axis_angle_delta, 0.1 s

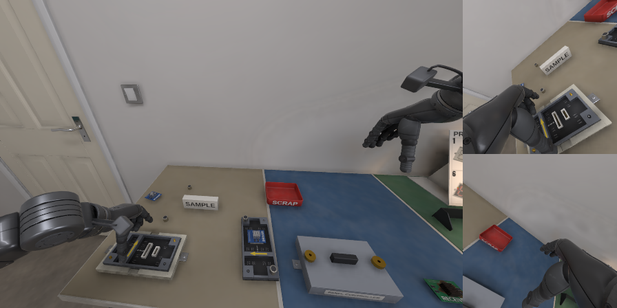R 535 -326 310, 0 0 -100, 100 0 0, 96, tips 15 -12 123, 21 106 124, 4 106 125, -13 107 122, -28 104 102. L 418 304 86, -1 -1 -100, -100 3 1, 79, tips 15 12 123, 18 -103 125, 4 -61 109, -12 -63 114, -26 -76 109. Base. Camera 166 9 498, 87 9 -48, 10 -100 -1

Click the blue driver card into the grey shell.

right position: 0.0 0.0 0.0; rotation: 0.96 -0.26 0.00 0.1
left position: 0.0 0.0 0.0; gripper: 7.0; thumb: 0.0 0.0 0.0; index: -0.2 -0.3 -0.1; middle: 0.3 1.8 -3.4; ring: 0.2 2.3 -4.6; little: 0.5 3.8 -4.5
base: 0.0 0.0 0.0
